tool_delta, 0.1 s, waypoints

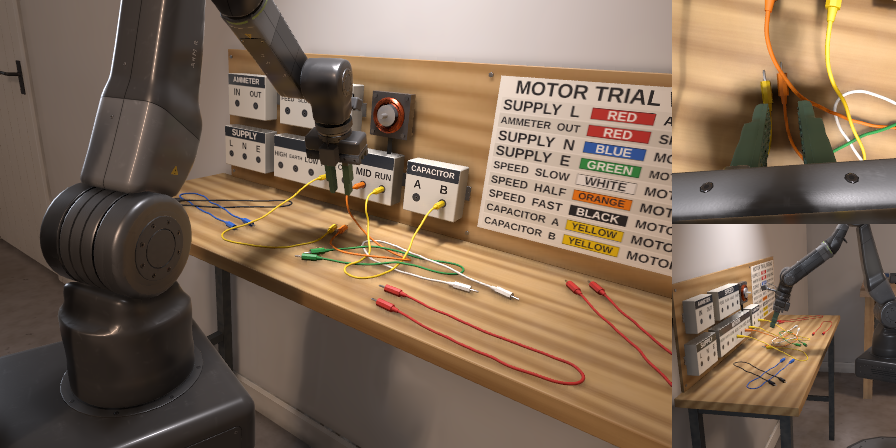R 23 259 934, 14 94 31, 92 -1 -40, 22. Base. Camera 1187, 2 34 94, 100 -5 0

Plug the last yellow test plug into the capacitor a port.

R491479512502497497500 B500501500
